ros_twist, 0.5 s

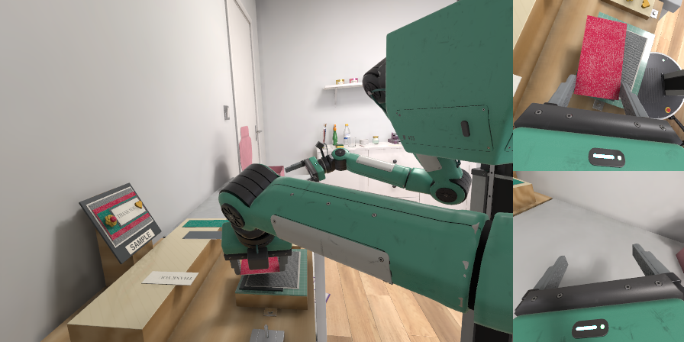R 288 -539 106, 94 -17 -28, -5 -92 38, 110. L 546 32 76, -11 -56 -82, -98 19 0, 74. Base. Camera 631 518 354, -18 -97 -19, -98 20 -7

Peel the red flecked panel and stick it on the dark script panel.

right_twist: {linear: {x: 0.000, y: 0.000, z: 0.000}, angular: {x: 0.00, y: 0.00, z: 0.00}}
right_gripper: {position: 0.110}
left_twist: {linear: {x: -0.039, y: -0.015, z: -0.043}, angular: {x: 0.01, y: 0.00, z: -0.33}}
left_gripper: {position: 0.071}
cmd_vel: {linear: {x: 0.000, y: 0.000}, angular: {z: 0.000}}
